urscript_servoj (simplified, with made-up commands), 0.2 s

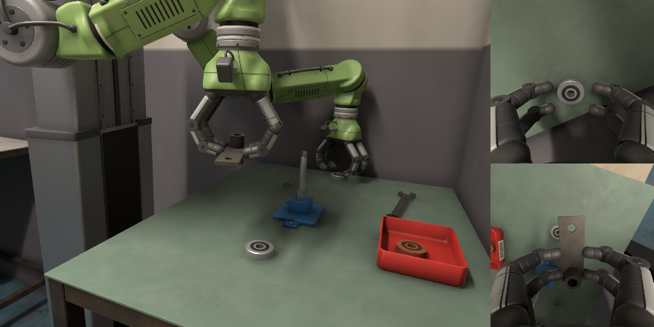R joints -7 -66 63 116 120 148 -59, 246 -177 147, 0 0 -100, -99 -10 0, 25, tips 17 -20 130, 18 21 129, -18 21 129, -18 -20 130. L joints 14 -20 45 75 43 -123 -12, 420 285 16, 0 0 -100, -76 64 0, 53, tips 19 34 134, 18 -34 134, -18 -34 134, -18 34 134. Torso joints 815. Base. Camera 373 -645 260, -22 94 -25, 97 24 3
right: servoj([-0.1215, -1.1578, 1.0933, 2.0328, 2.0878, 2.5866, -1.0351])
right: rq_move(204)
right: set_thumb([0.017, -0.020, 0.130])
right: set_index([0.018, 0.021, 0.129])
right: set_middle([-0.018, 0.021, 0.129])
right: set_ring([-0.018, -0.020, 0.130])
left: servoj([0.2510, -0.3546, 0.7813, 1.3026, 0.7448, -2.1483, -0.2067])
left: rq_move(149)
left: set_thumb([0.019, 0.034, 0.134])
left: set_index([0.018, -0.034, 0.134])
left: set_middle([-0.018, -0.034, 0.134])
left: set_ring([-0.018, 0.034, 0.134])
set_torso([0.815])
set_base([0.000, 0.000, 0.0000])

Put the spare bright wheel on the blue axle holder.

right: servoj([-0.1224, -1.1594, 1.0958, 2.0327, 2.0859, 2.5883, -1.0358])
right: rq_move(235)
right: set_thumb([0.018, -0.006, 0.122])
right: set_index([0.019, -0.001, 0.116])
right: set_middle([-0.017, -0.001, 0.116])
right: set_ring([-0.017, 0.002, 0.117])
left: servoj([0.2465, -0.3478, 0.7636, 1.2969, 0.7297, -2.1223, -0.2172])
left: rq_move(174)
left: set_thumb([0.019, 0.025, 0.131])
left: set_index([0.018, -0.026, 0.131])
left: set_middle([-0.018, -0.026, 0.131])
left: set_ring([-0.018, 0.026, 0.131])
